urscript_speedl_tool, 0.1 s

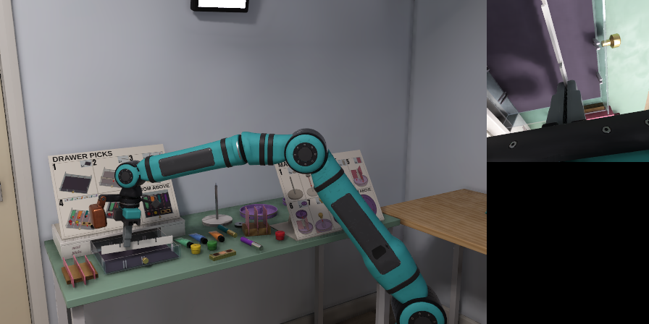R -388 548 1421, -13 99 -7, 48 0 -88, 2. Base. Camera 618, 0 20 98, 100 2 0

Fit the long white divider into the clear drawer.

speedl(in_tool([0.007, 0.000, 0.031, 0.00, 0.00, 0.00]), a=5)
rq_move(255)
set_base([0.000, 0.000, 0.00])
